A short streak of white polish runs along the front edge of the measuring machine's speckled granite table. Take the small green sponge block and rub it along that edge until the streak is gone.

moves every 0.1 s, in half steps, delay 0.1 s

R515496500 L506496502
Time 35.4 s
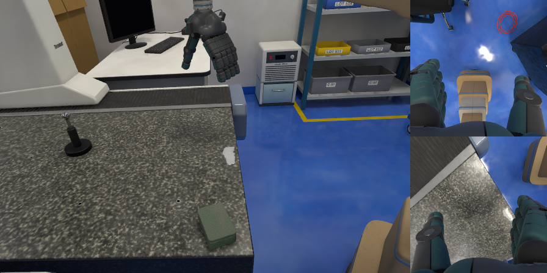C533 R497568468500600500580500439156t500404681i543593684m514593684r486593684l457593684e582505463 L597584267501600500420501560156t500597680i543407683m514407683r486407683l457407683e670542297

R516498495t500506500i500494500m500494500r500494500l500494500
R516500482500498500500t500511500i500489500m500489500r500489500l500489500
R517502464502494501500t500511500i500489500m500489500r500489500l500489500
R518506441499490502500t500510499i500489500m500489500r500489500l500489500
R518510422499486502500t500509499i500489500m500489500r500489500l500489500
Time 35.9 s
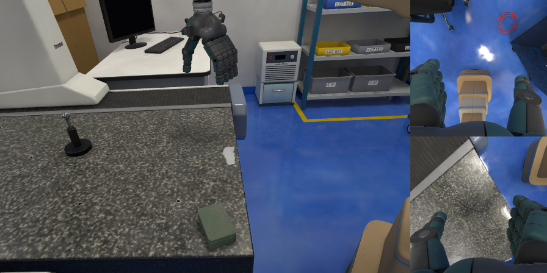C533 R497570460500600500582500443140t500415681i543581684m514581684r486581684l457581684e582502462 L597584267501600500420501560156t500597680i543407683m514407683r486407683l457407683e670542297

R518512407499482502500t500510499i500489499m500489499r500489499l500489499
R516516398498478501500t500510499i500490499m500490499r500490499l500490499
R515516398498476501500t500510500i500489500m500489500r500489500l500489500
R512516399498474499500t500511500i500488500m500488500r500488500l500488500
R510516399500472500500t500511500i500495500m500495500r500495500l500495500
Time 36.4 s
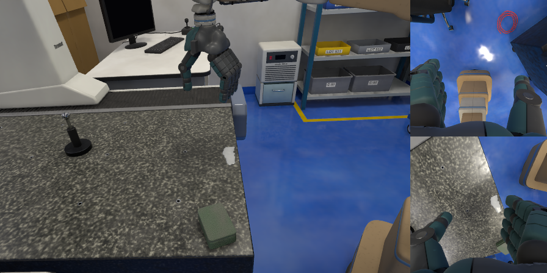C533 R499575433499600501592501461110t500428681i543564684m514564684r486564684l457564684e578514460 L597584267501600500420501560156t500597680i543407683m514407683r486407683l457407683e670542297

R509518394499472502500t500510500i500495500m500495500r500495500l500495500
R509518396498472501500t500501500i500499500m500499500r500499500l500499500
R510518400498470499500t500506500i500495500m500495500r500495500l500495500
R510520400500470500500t500503500i500498500m500498500r500498500l500498500
R508520398500470500500t500505500i500498500m500498500r500498500l500498500
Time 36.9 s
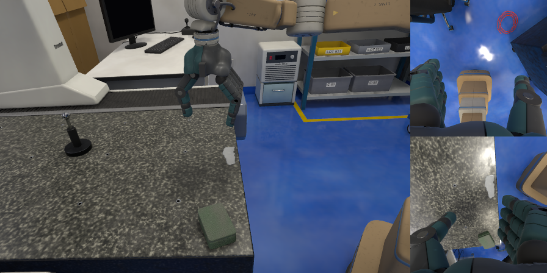C533 R499581404499600501599501488096t500437681i543558684m514558684r486558684l457558684e571533445 L597584266501600500420501560156t500597680i543407683m514407683r486407683l457407683e670542297

R508520398500472500500t500512500i500495500m500495500r500495500l500495500
R508522400498472501500t500502500i500499500m500499500r500499500l500499500
R508524400498472501500t500499500i500501500m500501500r500501500l500501500
R508524400500474500500i500502500m500502500r500502500l500502500
R506526399499476502500
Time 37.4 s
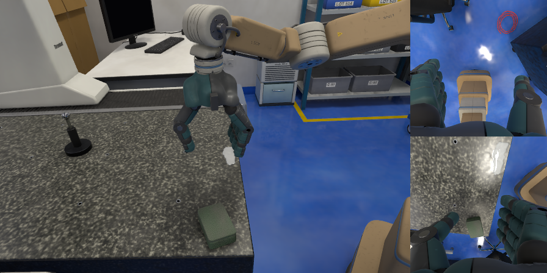C533 R500588376500600500599500515092t500440681i543558684m514558684r486558684l457558684e567546420 L597584267501600500420501560156t500597680i543407683m514407683r486407683l457407683e670542297

R508530400499478502500
R508534404499482502500
R507538414499486502500
R506542431499490502500
R505538456
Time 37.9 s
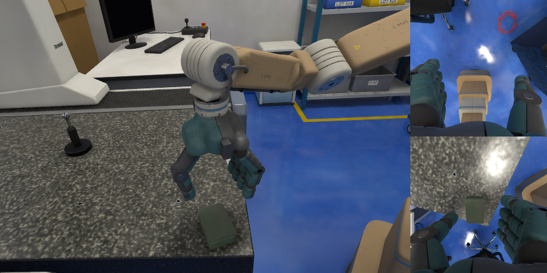C533 R501599351500600500595500531093t500439681i543558684m514558684r486558684l457558684e569550397 L597584266501600500420501560156t500597680i543407683m514407683r486407683l457407683e670542297

R504528480
R505514497
R506504502
hold
hold
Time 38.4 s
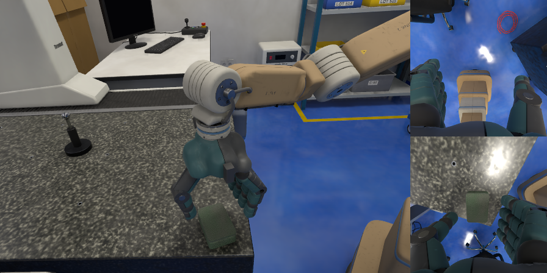C533 R501604348499600500595501531093t500439681i543558684m514558684r486558684l457558684e570551394 L597584267501600500420501560156t500597680i543407683m514407683r486407683l457407683e670542298

R506496502500500500500
R504502501
R504510501t500502500i500497500m500497500r500497500l500497500
R503524503500502500500t500508500i500492500m500492500r500492500l500492500
R503536503t500511500i500488500m500488500r500488500l500488500
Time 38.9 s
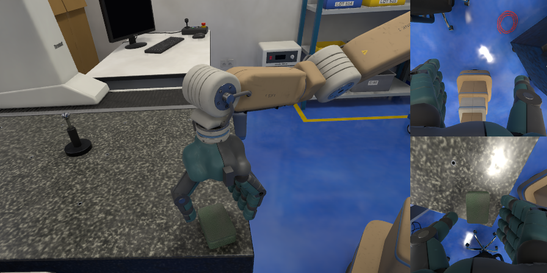C533 R500607347500600500595500531089t500440681i543555684m514555684r486555684l457555684e571552393 L597584266501600500420501560156t500597680i543407683m514407683r486407683l457407683e670542297

R504540501500502500500t500511500i500488500m500488500r500488500l500488500
R506538502t500511500i500488500m500488500r500488500l500488500
R506528502t500512500i500495500m500495500r500495500l500495500
R506516502t500505500i500495500m500495500r500495500l500495500
Rt500505500i500496500m500496500r500496500l500496500
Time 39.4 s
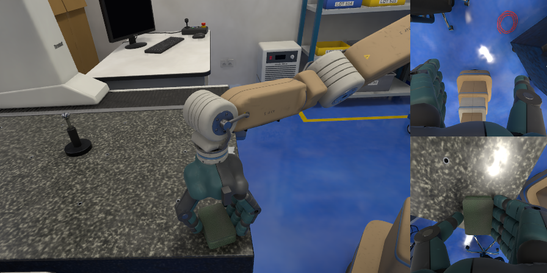C533 R500617347500600500595500530062t500454681i543542684m514542684r486542684l457542684e572554391 L597584266501600500420501560156t500597680i543407683m514407683r486407683l457407683e670542297

Ri500498500m500498500r500498500l500498500
Rt500510498i500496499m500496499r500496499l500496499
R505496504t500516497i500494499m500494499r500494499l500494499
Rt500517496i500493499m500493499r500493499l500493499
Rt500513497
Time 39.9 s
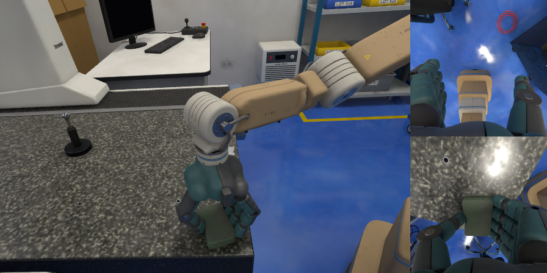C533 R500617347500600500595500530049t500463679i543537683m514537683r486537683l457537683e572554391 L597584267501600500420501560156t500597680i543407683m514407683r486407683l457407683e670542298

Rt500507499i500495500m500495500r500495500l500495500
Rt500503500
Rt500501501
Rt500501501
Rt500501501i500498500m500498500r500498500l500498500
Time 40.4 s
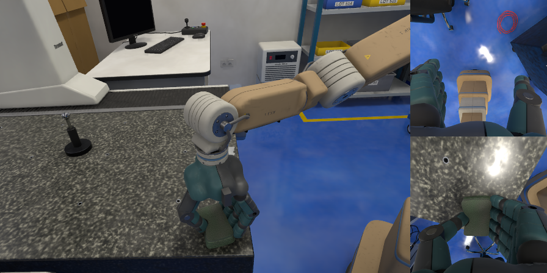C533 R500617347500600500595500530045t500463680i543534684m514534684r486534684l457534684e572554391 L597584266501600500420501560156t500597680i543407683m514407683r486407683l457407683e670542297

Rt500501500
R508494502t500501500
R507486504
R507476511i500499500m500499500r500499500l500499500
R510462528498504499500t500502500
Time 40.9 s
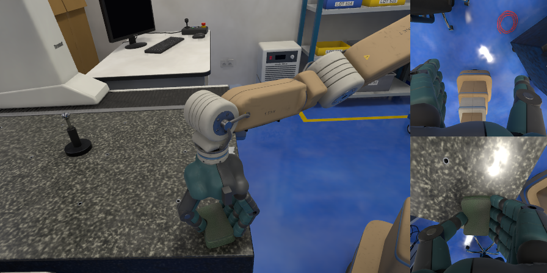C533 R500615348500600500595500530048t500461681i543535684m514535684r486535684l457535684e572554392 L597584266501600500420501560156t500597680i543407683m514407683r486407683l457407683e670542297

R518456550498508499500
R525462575500512500500
R530472593500516500500
R530482601499520498500
R530490601499520498500
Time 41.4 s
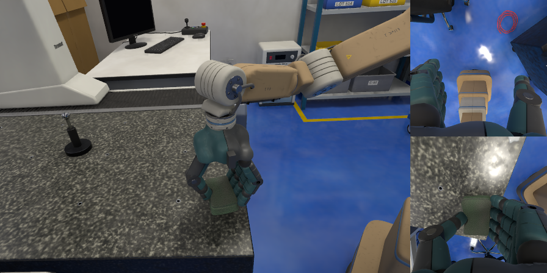C533 R506608368499600500598501518049t500460681i543535684m514535684r486535684l457535684e572558419 L597584267501600500420501560156t500597680i543407683m514407683r486407683l457407683e670542297

R530498599499520498500t500502499 L506498502
R532504602499520498500
R530512601501518498500
R527520596501516498500
R522532578498512499500
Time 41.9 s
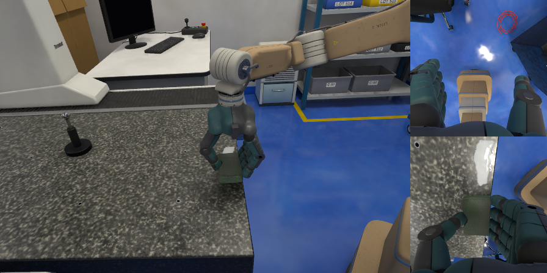C533 R513611394500600500600500501049t500460681i543535684m514535684r486535684l457535684e577550449 L597584267501600500420501560156t500597680i543407683m514407683r486407683l457407683e670542297

R518538556
R512532531
R507520512
R505508506
hold
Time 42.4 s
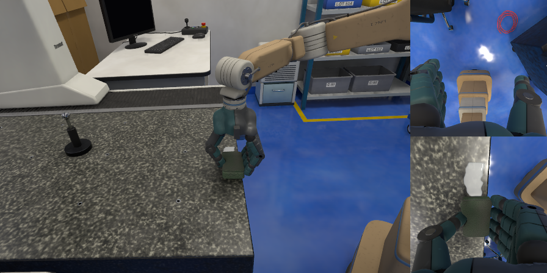C533 R515618402500600499600500499049t500460680i543535684m514535684r486535684l457535684e580549456 L597584266501600500420501560156t500597680i543407683m514407683r486407683l457407683e670542297

hold
R503502503
R505502506 L506496502
R504500520
R503500539
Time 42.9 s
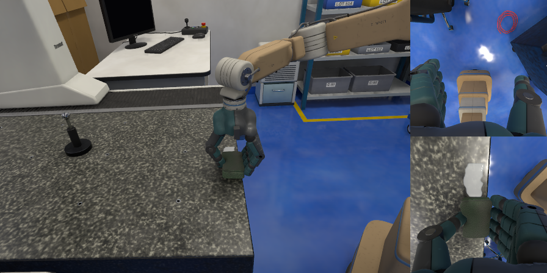C533 R515619403500600499600500499049t500460680i543535684m514535684r486535684l457535684e580548457 L597584267501600500420501560156t500597680i543407683m514407683r486407683l457407683e670542297

R505500566
R507500588
R506498598
R505498594
R506498577
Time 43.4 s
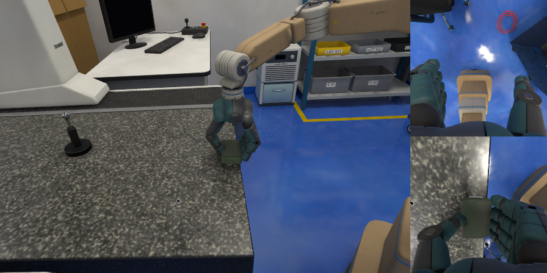C533 R516619423500600499600500499049t500460680i543535684m514535684r486535684l457535684e584532469 L597584267501600500420501560156t500597680i543407683m514407683r486407683l457407683e670542297

R506498550
R500498513
R496500480
R494500446
R494500419
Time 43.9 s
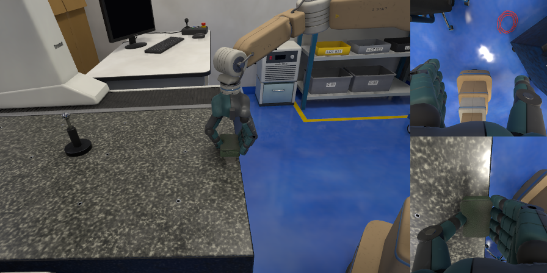C533 R514619424500600499600500499049t500460680i543535684m514535684r486535684l457535684e584534467 L597584267501600500420501560156t500597680i543407683m514407683r486407683l457407683e670542297

R498498405
R501498406
R504498426
R504500451500502500500 L505496504
R505500476
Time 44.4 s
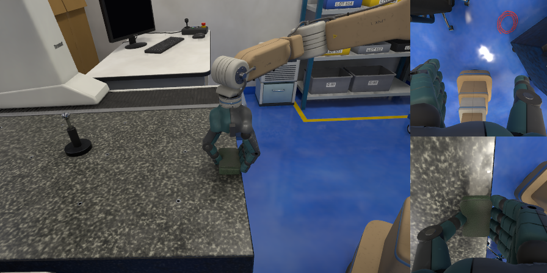C533 R513619404500600500600500498049t500460680i543535684m514535684r486535684l457535684e580549455 L597584266501600500420501560156t500597680i543407683m514407683r486407683l457407683e670542297

hold
hold
R503498497
hold
R504490495
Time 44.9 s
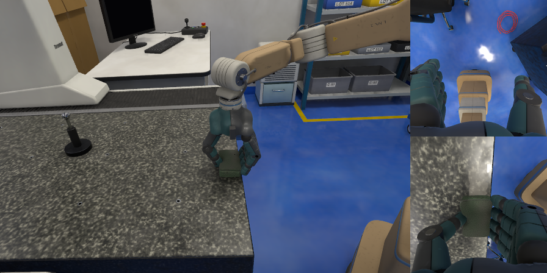C533 R513619403500600500600500498050t500460680i543535684m514535684r486535684l457535684e579550454 L597584267501600500420501560156t500597680i543407683m514407683r486407683l457407683e670542297

R502478492
R499462477500496500500
R494452456500494500500
R488456429499490502500 L508498500
R483466411499486502500
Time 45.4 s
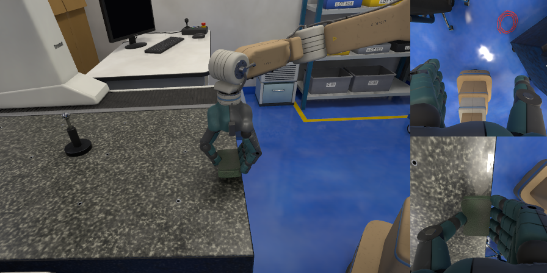C533 R511610393500600499600500503050t500460680i543535684m514535684r486535684l457535684e576551446 L597584267501600500420501560156t500597680i543407683m514407683r486407683l457407683e670542297

R481478404500482500500
R480486402500480500500
R480494400499478502500
R482500400501480502500 L505496504
R482508402501482502500
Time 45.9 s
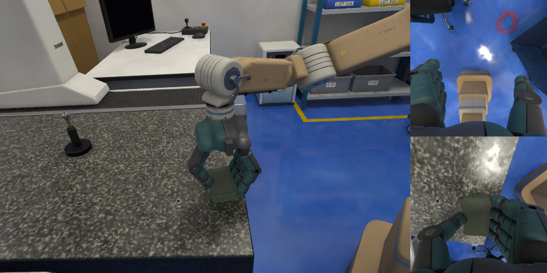C533 R504608366501600499598499521050t500460680i543535684m514535684r486535684l457535684e571557415 L597584266501600500420501560156t500597680i543407683m514407683r486407683l457407683e670542297

R482518407499484502500
R487528425499488504500
R493534448499492504500
R498530472
R502522492
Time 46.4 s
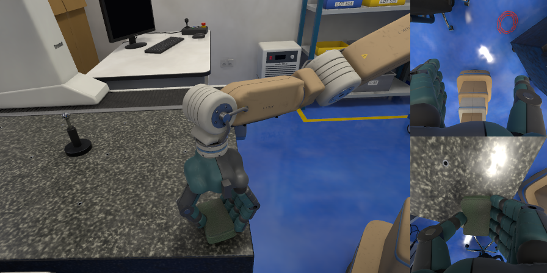C533 R500616347501600499595499531050t500460680i543535684m514535684r486535684l457535684e572554392 L597584266501600500420501560156t500597680i543407683m514407683r486407683l457407683e670542298

R506510502
hold
R505498504 L506496502
hold
Rt500503500
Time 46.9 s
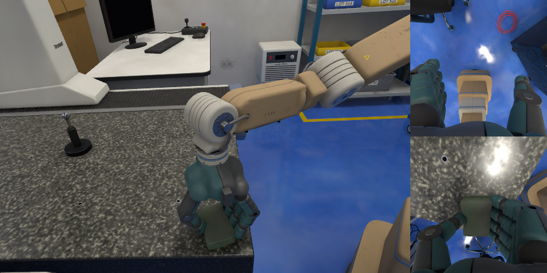C533 R500618347500600499595500531050t500460680i543535684m514535684r486535684l457535684e572555392 L597584267501600500420501560156t500597680i543407683m514407683r486407683l457407683e670542298

Rt500499500i500502500m500502500r500502500l500502500
Rt500494500i500508500m500508500r500508500l500508500
Rt500491500i500511500m500511500r500511500l500511500
Rt500491500i500510500m500511500r500511500l500510500
Rt500492500
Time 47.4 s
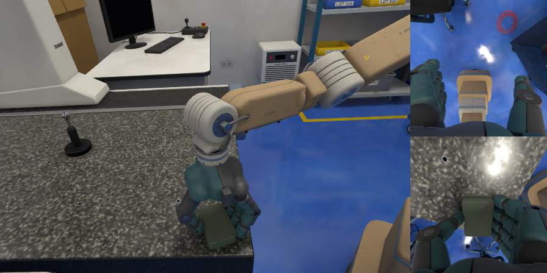C533 R500618347500600499595500530066t500453680i543544684m514544684r486544684l457544684e572555392 L597584267501600500420501560156t500597680i543407683m514407683r486407683l457407683e670542298

Rt500496500m500503500r500503500
hold
R505492504t500498500i500502500m500502500r500502500l500502500
R506484502t500497500i500503500m500503500r500503500l500503500
R506470502
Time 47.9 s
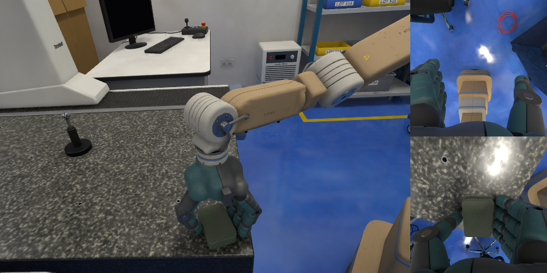C533 R500617347500600499595500530074t500449680i543548684m514548684r486548684l457548684e572555392 L597584267501600500420501560156t500597680i543407683m514407683r486407683l457407683e670542298

R506446502t500495500i500504500m500504500r500504500l500504500
R506426502t500497500i500502500m500502500r500502500l500502500
R504418501t500494500i500506500m500506500r500506500l500506500
R504422501t500497500i500502500m500502500r500502500l500502500
R506440502t500493500i500507500m500507500r500507500l500507500
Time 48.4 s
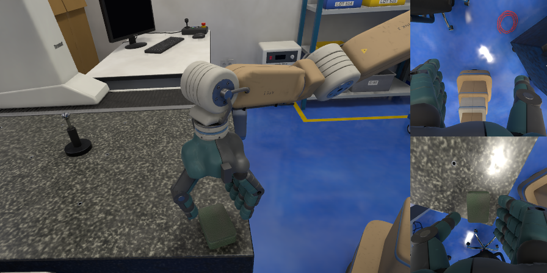C533 R500600347500600499595500530084t500444680i543553684m514553684r486553684l457553684e569549393 L597584267501600500420501560156t500597680i543407683m514407683r486407683l457407683e670542297

R506462502
R506482502
hold
hold
hold
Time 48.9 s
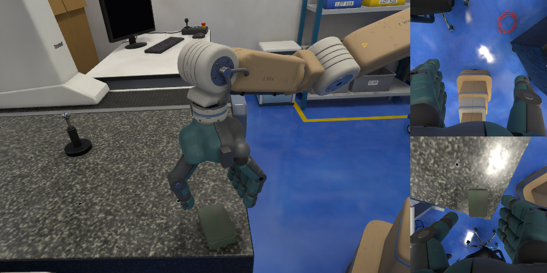C533 R500596347500600499595500530093t500439681i543558684m514558684r486558684l457558684e569547393 L597584266501600500420501560156t500597680i543407683m514407683r486407683l457407683e670542297

hold
hold
R508494502
R510492503
hold
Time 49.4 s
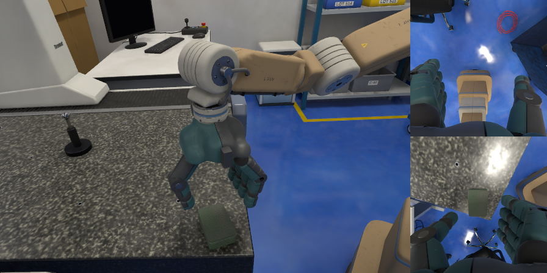C533 R501595347500600499595500530093t500439680i543558684m514558684r486558684l457558684e569547393 L597584266501600500420501560156t500597680i543407683m514407683r486407683l457407683e670542297

hold
R506494502
R506494502
hold
hold
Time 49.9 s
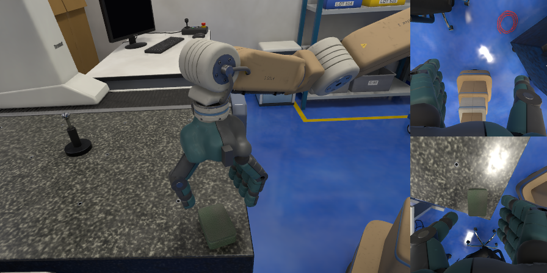C533 R501595347500600499595500530093t500439680i543558684m514558684r486558684l457558684e569547394 L597584267501600500420501560156t500597680i543407683m514407683r486407683l457407683e670542298

hold
hold
hold
hold
hold
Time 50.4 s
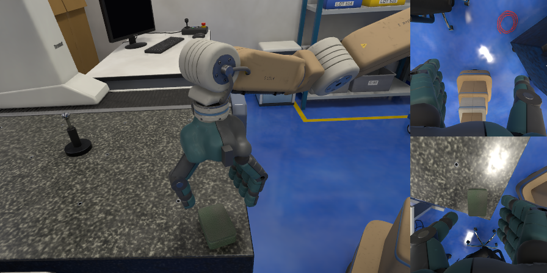C533 R501595347500600499595500530093t500439680i543558684m514558684r486558684l457558684e569547394 L597584267501600500420501560156t500597680i543407683m514407683r486407683l457407683e670542298

hold
hold
hold
hold
hold
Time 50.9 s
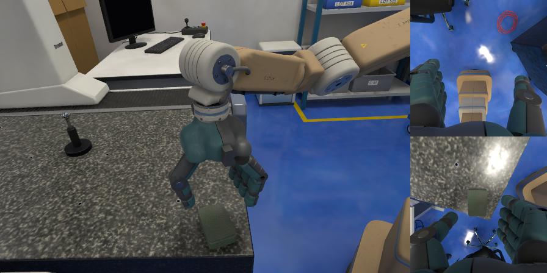C533 R501595347500600499595500530093t500439680i543558684m514558684r486558684l457558684e569547394 L597584267501600500420501560156t500597680i543407683m514407683r486407683l457407683e670542298

hold
hold
hold
hold
hold
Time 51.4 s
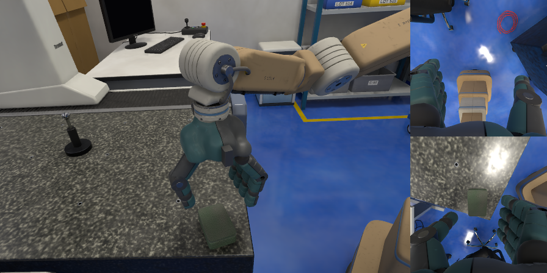C533 R501595347500600499595500530093t500439680i543558684m514558684r486558684l457558684e569547394 L597584267501600500420501560156t500597680i543407683m514407683r486407683l457407683e670542298

done
